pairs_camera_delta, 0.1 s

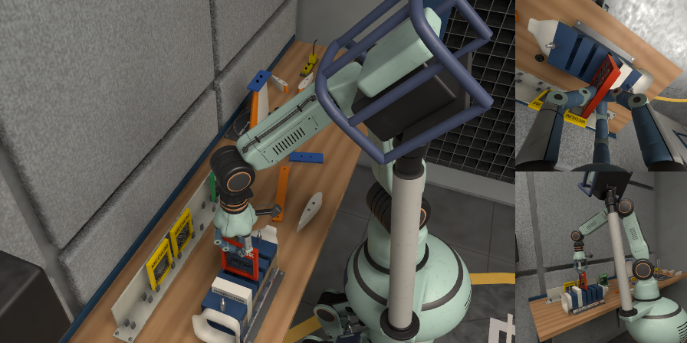R -47 177 1128, 1 72 70, -38 65 -66, 6, tips 0 -16 146, 6 5 144, -7 5 143. Base. Camera 1148, 0 -72 -69

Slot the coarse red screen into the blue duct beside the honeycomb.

position x=+0 y=+1 z=+1 rotation rx=+0.0 ry=+0.1 rz=+0.0 grip=+2 thumb thumb_x=+0 thumb_y=+24 thumb_z=-14 index index_x=-6 index_y=-19 index_z=-9 middle middle_x=+8 middle_y=-18 middle_z=-10 | base forward=+0 left=+0 turn_left=+0.0
